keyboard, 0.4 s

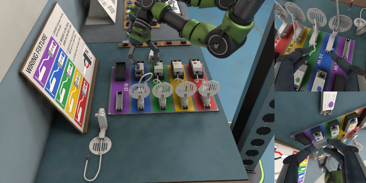R -7 627 1032, 5 76 -64, 97 -20 -16, 22, tips 0 -20 145, 12 24 147, -12 15 145. L 16 622 821, 19 83 -53, -96 6 -26, 53, tips 0 36 145, 12 -34 146, -12 -35 146. Base. Camera 764, -2 69 73, 100 3 0

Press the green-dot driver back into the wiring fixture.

R> x15 L> a34 r39 s85 k23 q10 l4
